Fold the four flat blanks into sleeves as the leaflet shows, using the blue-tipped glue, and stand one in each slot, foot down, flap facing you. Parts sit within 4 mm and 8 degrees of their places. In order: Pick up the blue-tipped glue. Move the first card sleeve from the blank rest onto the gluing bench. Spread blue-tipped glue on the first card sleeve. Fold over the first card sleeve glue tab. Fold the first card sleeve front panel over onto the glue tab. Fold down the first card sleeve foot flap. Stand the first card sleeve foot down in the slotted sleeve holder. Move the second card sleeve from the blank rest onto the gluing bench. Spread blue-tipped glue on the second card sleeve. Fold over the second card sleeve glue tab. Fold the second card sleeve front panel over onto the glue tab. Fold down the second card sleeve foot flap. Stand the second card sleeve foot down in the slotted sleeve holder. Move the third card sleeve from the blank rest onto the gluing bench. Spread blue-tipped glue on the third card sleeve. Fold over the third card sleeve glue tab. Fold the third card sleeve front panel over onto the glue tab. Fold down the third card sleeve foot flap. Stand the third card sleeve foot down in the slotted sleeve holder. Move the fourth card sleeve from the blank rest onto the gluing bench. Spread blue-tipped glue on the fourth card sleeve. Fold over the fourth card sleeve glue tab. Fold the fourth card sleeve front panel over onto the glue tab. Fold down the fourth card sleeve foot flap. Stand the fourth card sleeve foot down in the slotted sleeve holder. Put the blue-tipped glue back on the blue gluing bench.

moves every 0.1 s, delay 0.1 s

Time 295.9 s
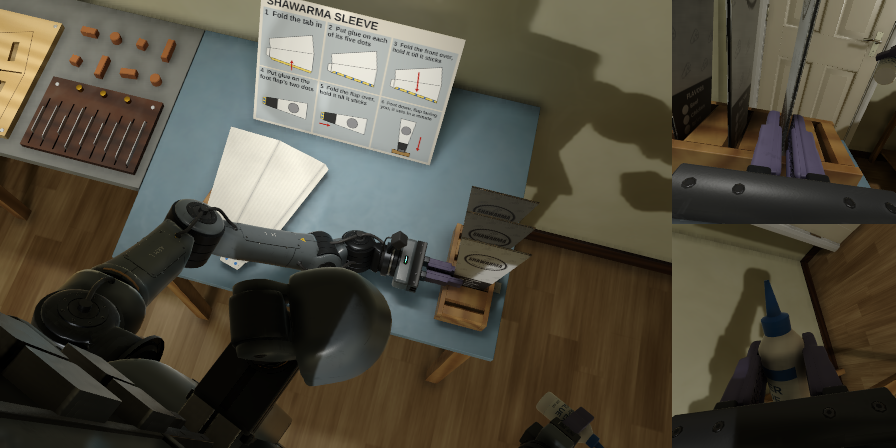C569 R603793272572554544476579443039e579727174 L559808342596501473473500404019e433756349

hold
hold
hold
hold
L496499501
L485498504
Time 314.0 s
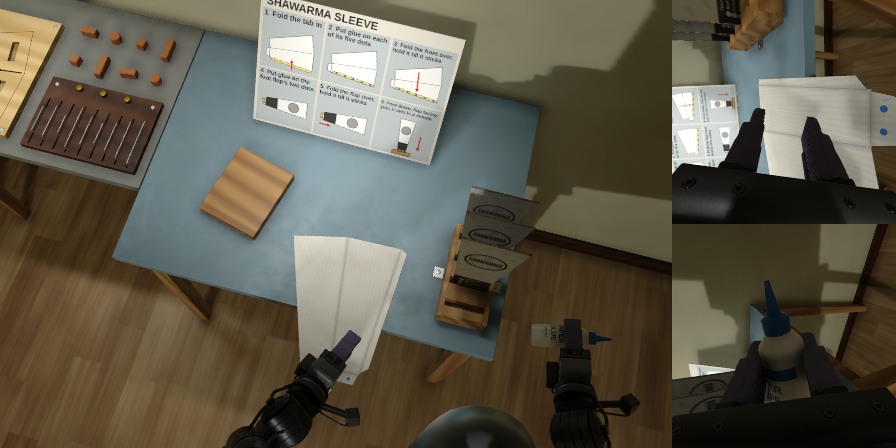C569 R600793313520545587516586452039e648738217 L502807307551550571468587462040e404767212

R431501505517491508500 L503508458512490488500
R434505508512492508500 L504514464512491489500
R433510512505492509500e463533511 L504522472512491491500e525507476
R434515516499492510500 L505529482512492493500
R436516520494491509500 L509537493513493495500
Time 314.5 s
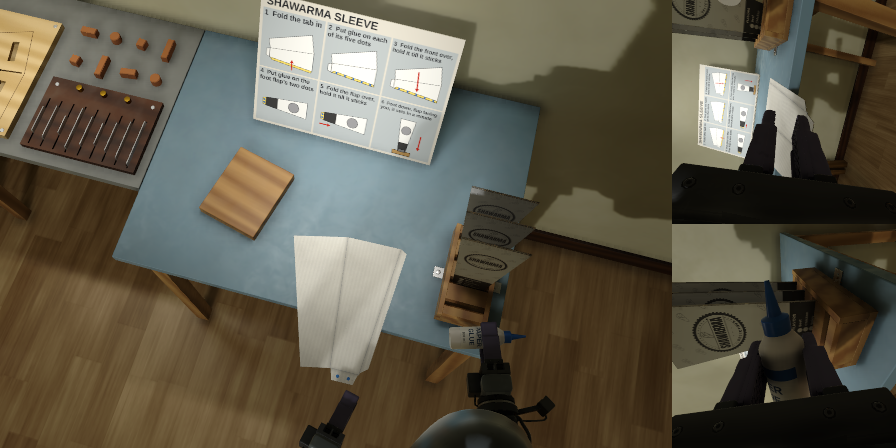C569 R562795315500522597508597478039e626763216 L503815285545523587492597478020e412768190

R436517520490490508500 L511541500513493497500
R436517519486490506500 L512536509510494498500
R437517519483490504500 L513527520507495498500
R436515519480490499500e466509535 L514515534504497499500
R439515517477490495500 L516504544
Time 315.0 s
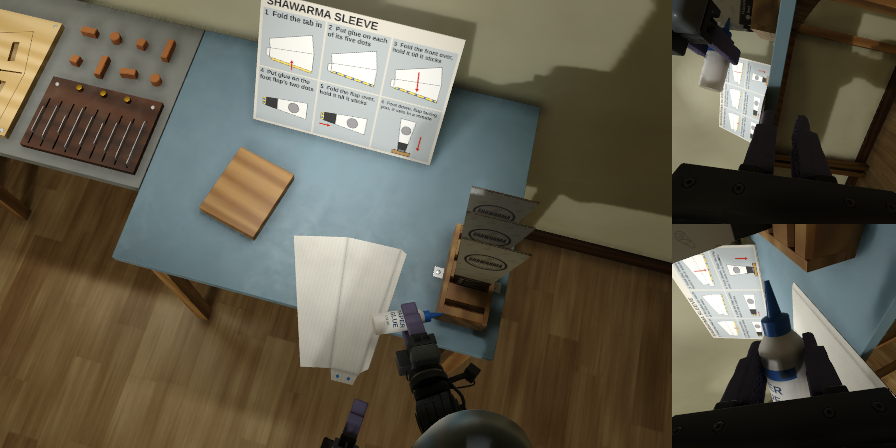C569 R522806327479543588502590456039e602775232 L509834289534500594500600500020e442779195

R454521514479493490500 L516499549
R472525511483496488500 L515499545
R488517505490497492500 L511500526
R498506500496499497500
R501502497
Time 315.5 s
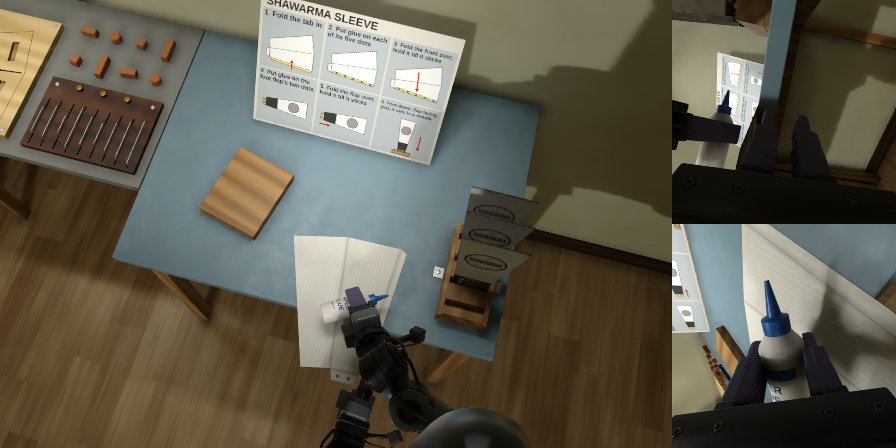C569 R504815334480569570519573434039e588776242 L516834309534500594500600500020e450781207

hold
L499500501
hold
R500499501
R499499501
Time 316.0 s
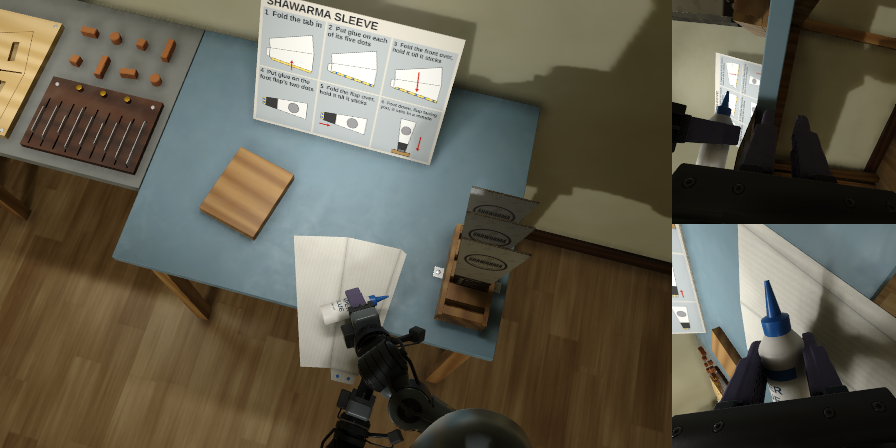C569 R505815333480569569519572433039e588776242 L517834309534500594500600500020e450781207

hold
hold
hold
hold
Le497500506
hold
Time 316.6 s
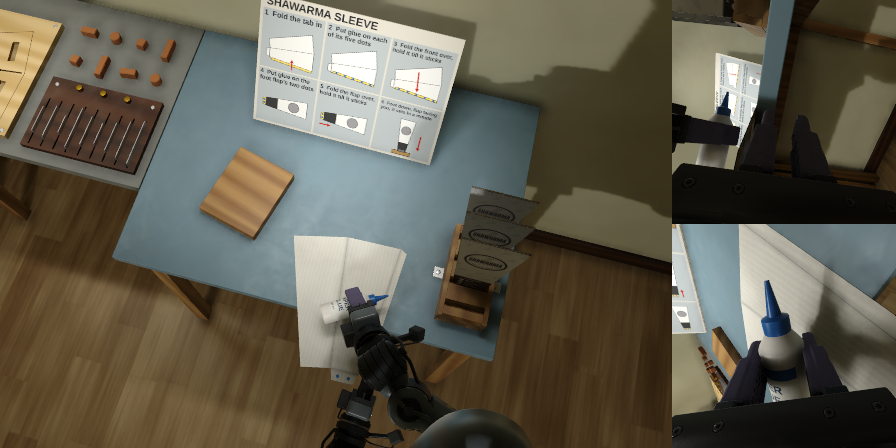C569 R504815333480569569519572433039e587776243 L517834309534500594500600499020e449781208

Le496501510
R500503500
R500509500 L499499500501500500500
R500513499
R500511499
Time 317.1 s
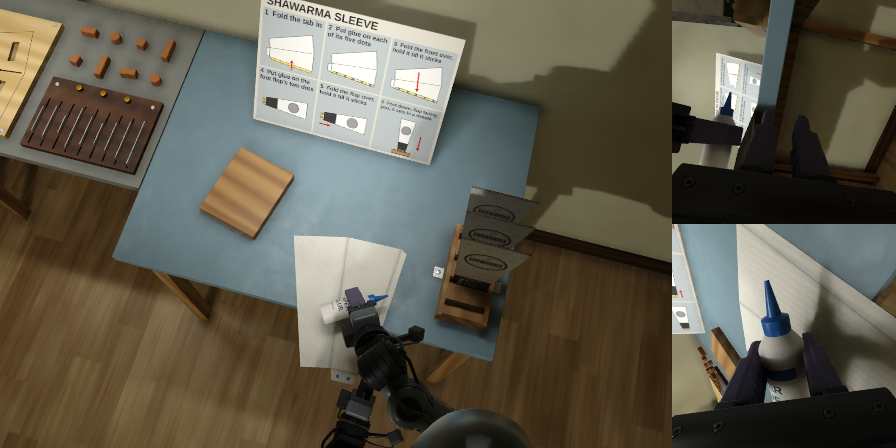C569 R504818333480569569519572433039e587776242 L516834309534500594500600500020e448781210

R500508499 L500498500
R501507500 L500492500
R500505500 L500488500
R500505500 L499488500500499501500
L500487501500497500500
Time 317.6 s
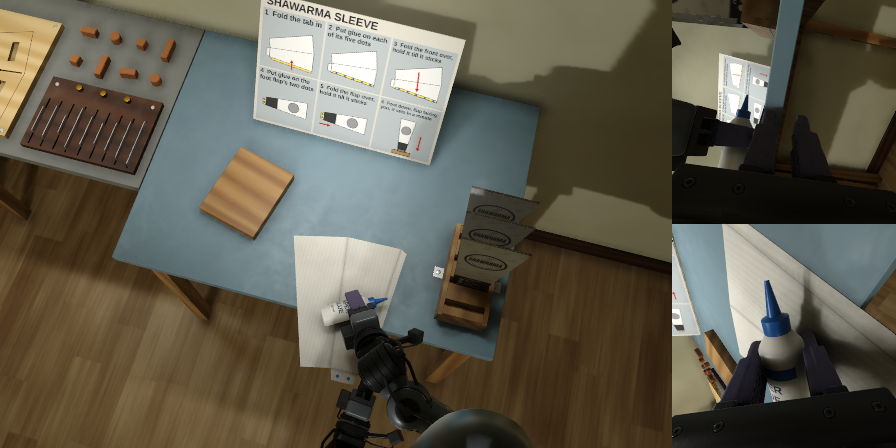C569 R504820333480569569519572433039e587776242 L516831309534500594500600500020e446781209

L500486501501494500500
L499488502501490500500
L496493502500488500500
L493495504500487500500
L491499505500486500500
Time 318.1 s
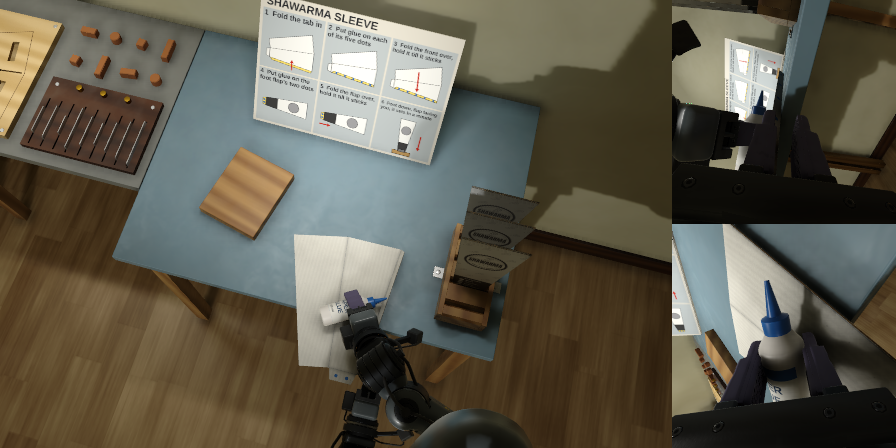C569 R504820333480569570519572434039e586776242 L516825310519499598500600501020e454781205

L491501505500486500500
L493501504500486500500
L495501503500488500500
hold
L498500500
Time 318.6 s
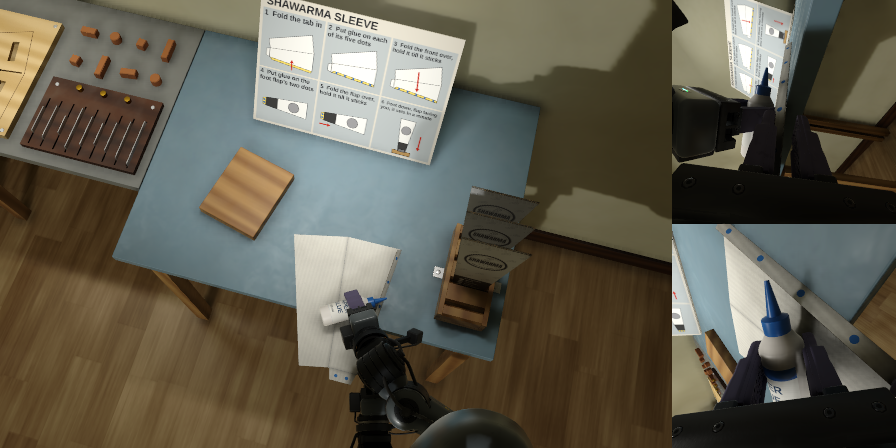C569 R504820333480569570519572434039e586776242 L513825312496499600500600501020e468779205

hold
hold
hold
L500501500499500500480
hold
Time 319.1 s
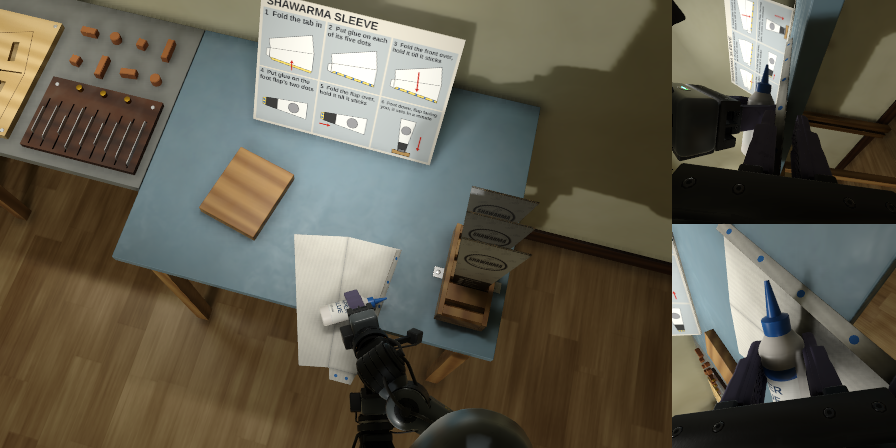C569 R504820333480569569519572433039e586776242 L512825312495499600500600501020e468779205

hold
hold
hold
hold
hold
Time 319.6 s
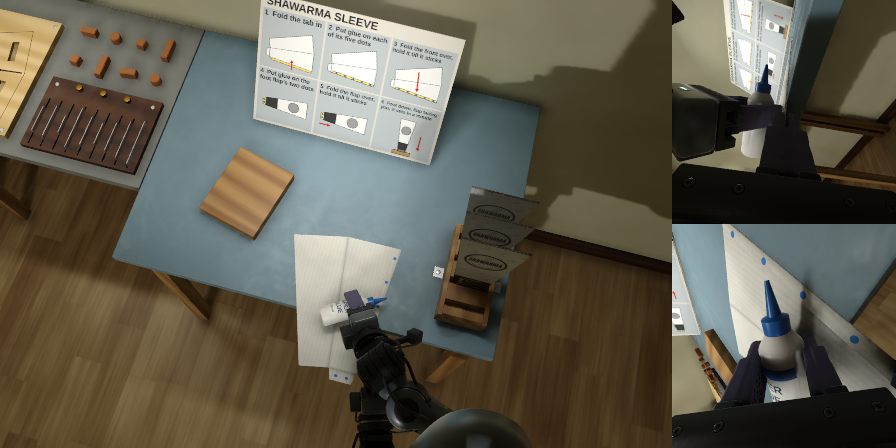C569 R504820333480569569519572433039e586776242 L512825312495500600500600500001e468779205

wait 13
L500500499500500500525
hold
hold
hold
hold
hold
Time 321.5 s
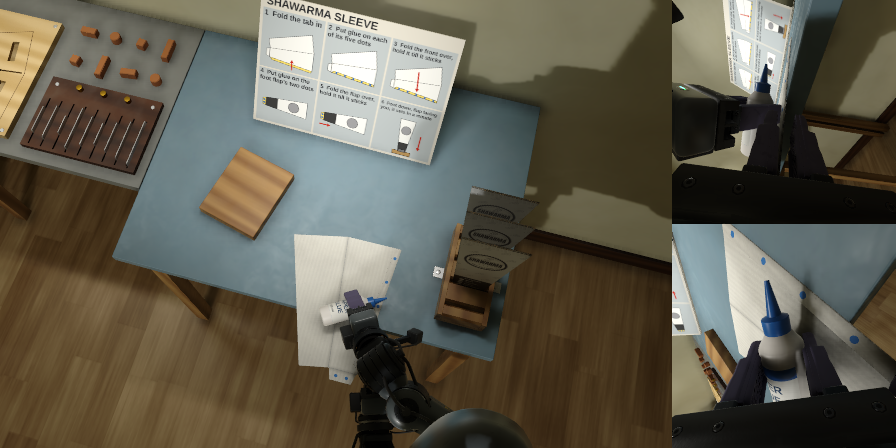C569 R504820333480569569519572434039e586776242 L512825312495500600500600500023e468779205

Re503498503
Re510494512
Re514491519
Re514489521
R502499500499500500500e512490517 L497500497500502500500
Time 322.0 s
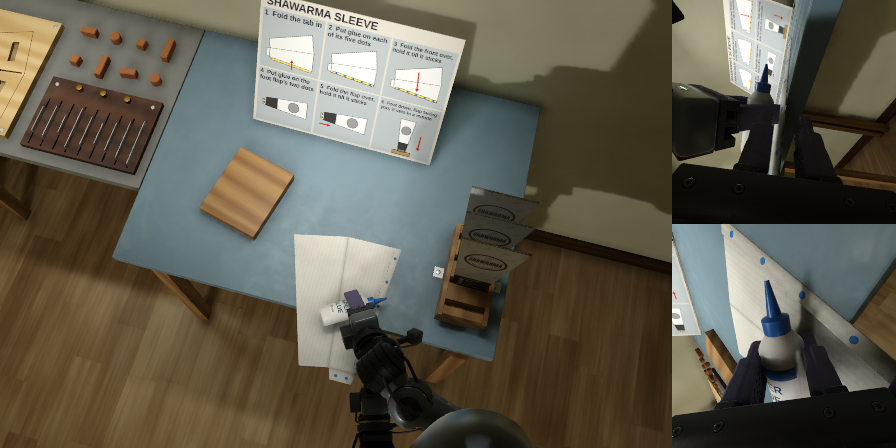C569 R504820333480569569519572433039e591773249 L512825312495500600500600500026e468779205

R503485502499502502500e509493510 L489500492500508500500
R504475506499508507500e503499501 L480500487500512500500
R505480514497517515500 L474500488500511500500
R509491520496523521500 L473500493500508500500
R512496523496526524500 L472500497500505500500
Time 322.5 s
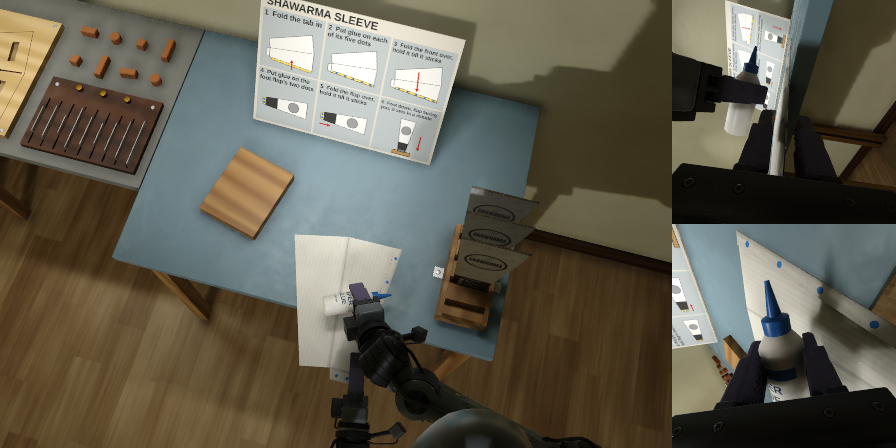C569 R506813336481569570501571430039e592772250 L504825307509500600500600500026e450780201

R513499523496526524500 L470500500e470496499
R512499522496526524500 L468500500
R512499521495526523500 L468499501501501500500
R512499521495526523500 L468500500
R511499522496526523500 L473500500
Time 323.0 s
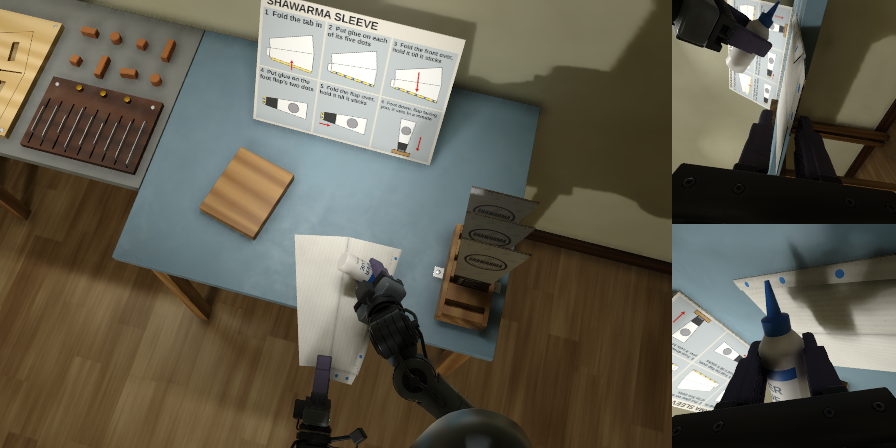C569 R513812350486568572433547443039e577777241 L486825307514500599500600500026e431777198

R511499522496526523500 L486500500
R512499521495526523500e473498502
R513499521495526523500e475497505 L501500501500500501500
R510498518497522520500
R504499509499512510500 L499500500
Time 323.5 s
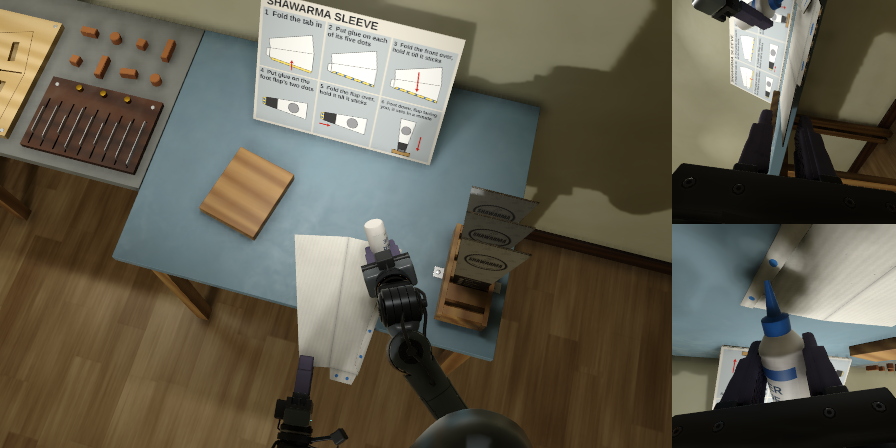C569 R519812361491569572403509479039e564777242 L481825307514500599499600500026e428777198

hold
R500500500500500500500
hold
hold
hold
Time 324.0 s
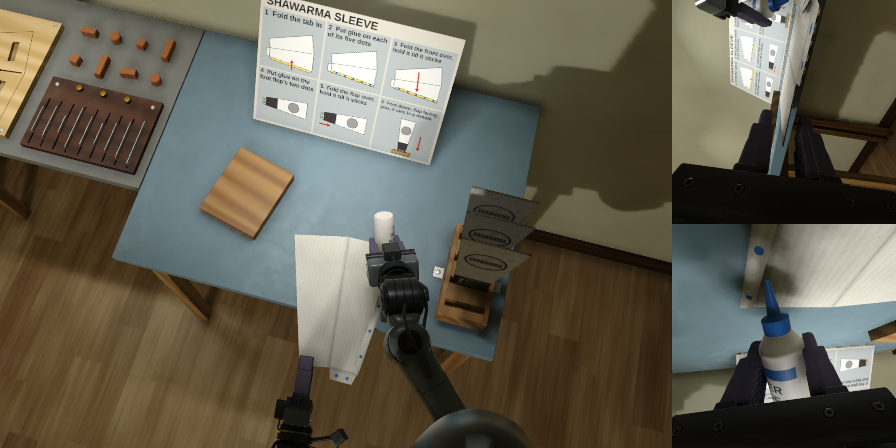C569 R520811363492569572401500490039e561776243 L481825307514500599499600500026e428777198

hold
R500500499 L499500500
hold
hold
hold
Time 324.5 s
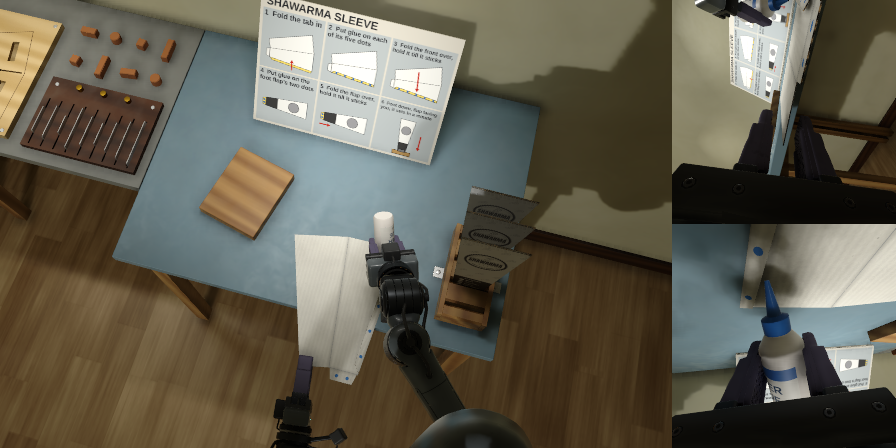C569 R520811363492569572401500489039e561776242 L480825307514500599499600500026e428777198

R506500511
R511502522500501500500
R513503527
R512506524500501500500 L500500501
R508507512
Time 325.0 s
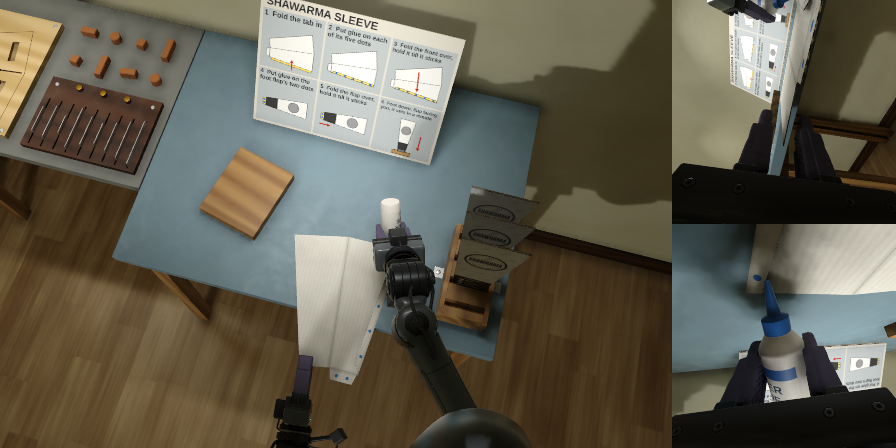C569 R525813373493570572400500491039e560773250 L480825307514500599499600500026e428777198

R503506500
R501504496
hold
hold
hold
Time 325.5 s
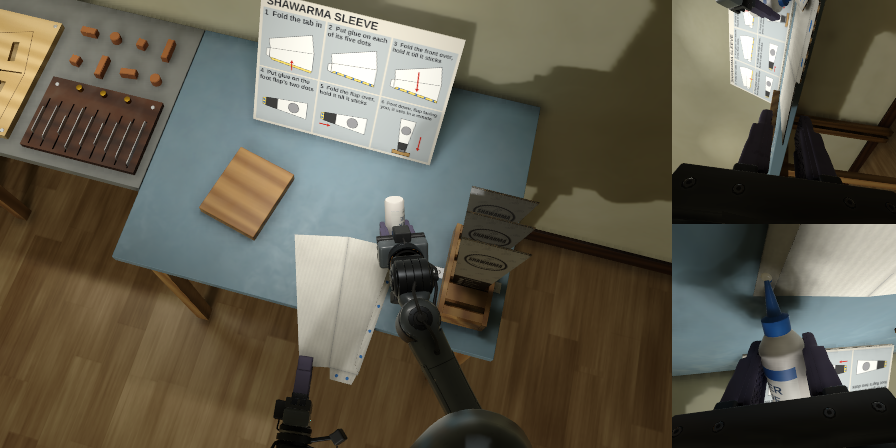C569 R526815373494570572400500491039e560773249 L480825307514500599499600500026e428777197

R500497502
R498494502
R491494486
R486496468
R488501467
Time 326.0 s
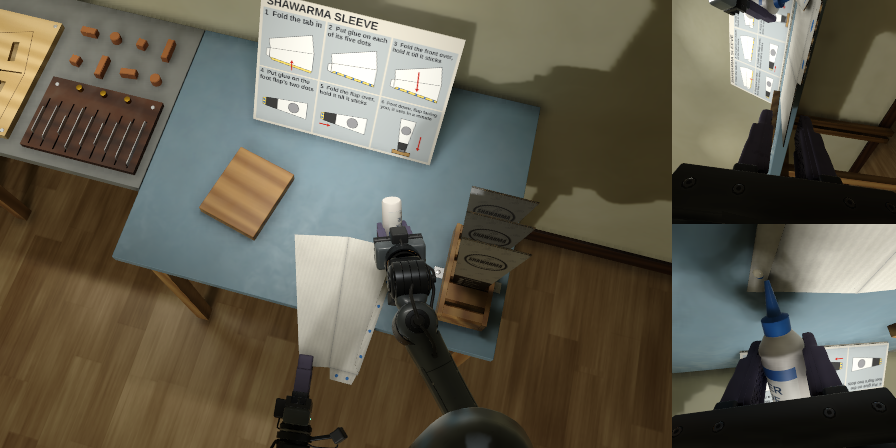C569 R524813370493570572400500491039e560774248 L480825307514500599499600501026e428777198

R494503479
R498504491
R500505495
hold
R500501498
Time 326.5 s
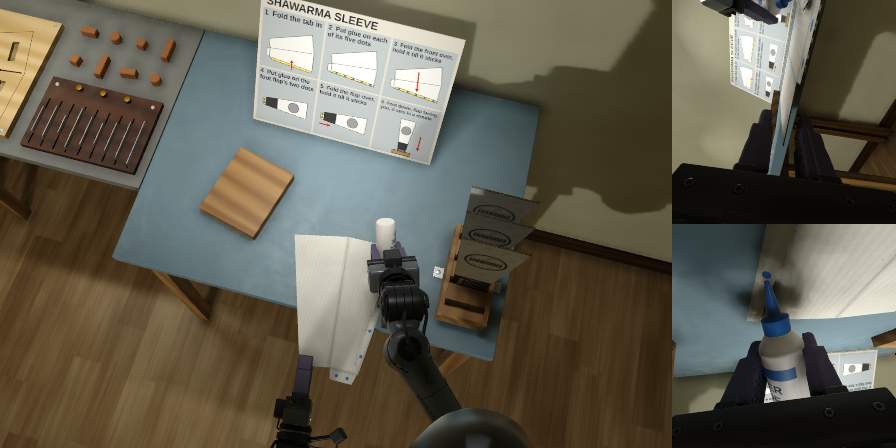C569 R521815360494570572400500491039e561777240 L480825307514500599499600500026e428777198

hold
hold
R500497503
R498494502
R492494486
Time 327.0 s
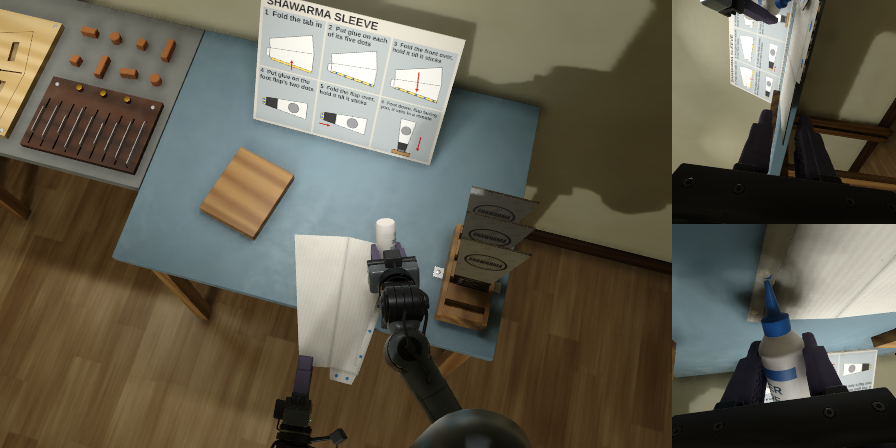C569 R521814361494570572400500491039e561777240 L480825307514500599499600500026e428777198

R486496468
R488501468
R493503479
R498504490
R500505495
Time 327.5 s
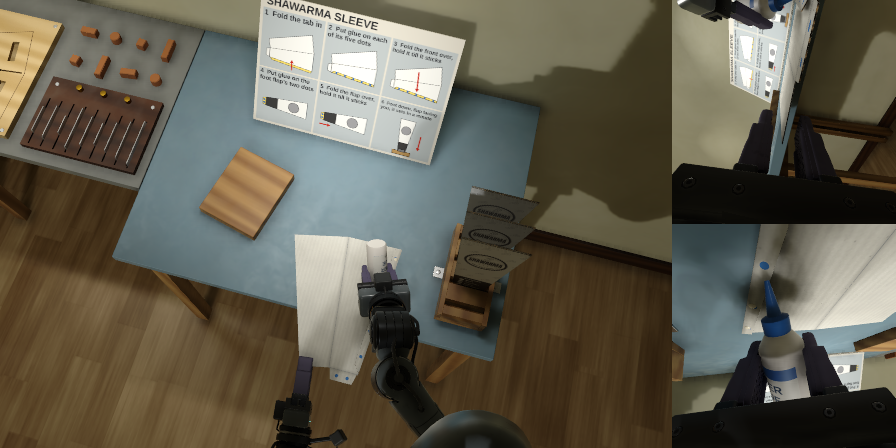C569 R516814348493570572400500491039e562779233 L480825306514500599499600500026e428777197

R501504497
R500502498
hold
R500499501
R500496503
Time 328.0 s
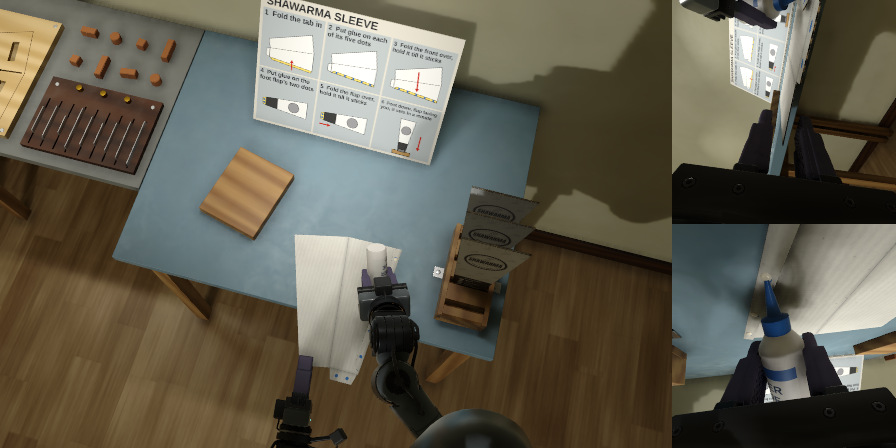C569 R516815347494570572400500491039e563779231 L480825307514500599499600500026e428777198

R498494502
R492494486
R486496468
R488500467
R493503479
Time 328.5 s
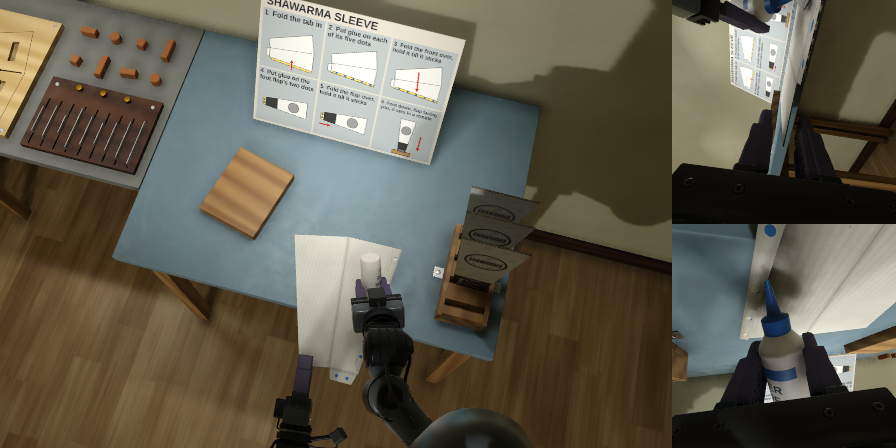C569 R512813339493570572400500491039e563780229 L480825307514500599499600500026e428777198

R498504491
R500505495
R501504496
hold
R500500500
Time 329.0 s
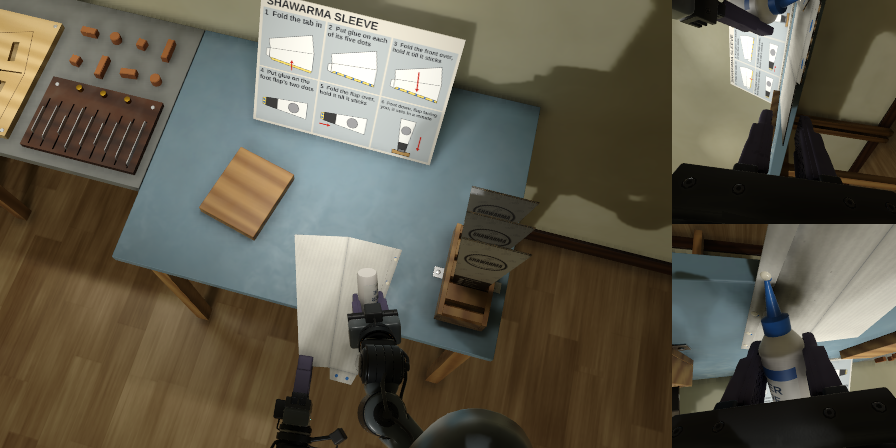C569 R511815334494570571400500491039e564780224 L480825306514500599499600500026e428777198

hold
R500496504
R498494502
R492494485
R486496468
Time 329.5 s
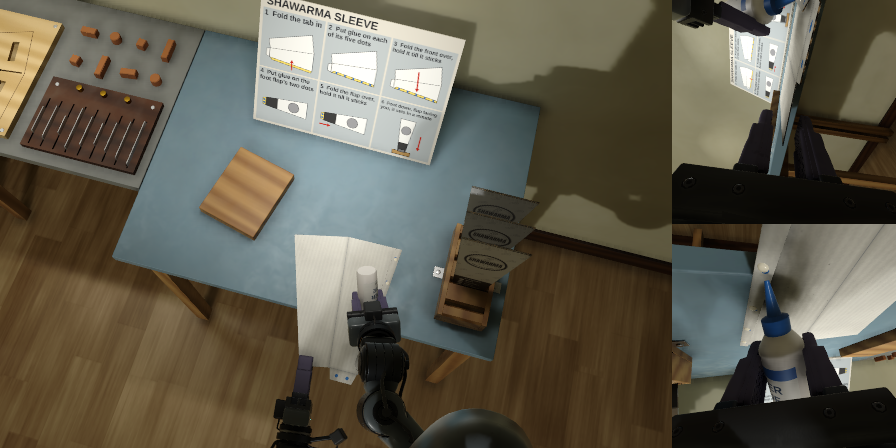C569 R510813333493570572400500491039e563780224 L480825307514500599499600500026e428777198

R488500468e501501487
R493503479e502500492
R498505490
R500505495
R500504496
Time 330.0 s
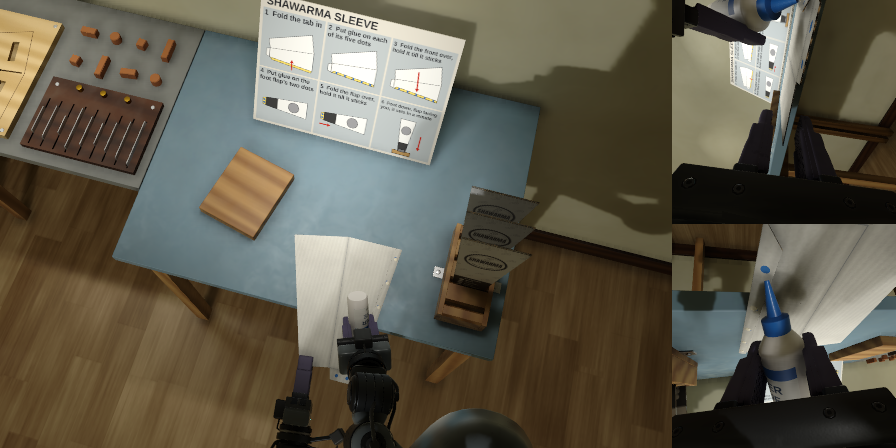C569 R506814322494569572400500491039e564780219 L480825307514500599499600500026e428776198

hold
hold
hold
R500497504
R498493504
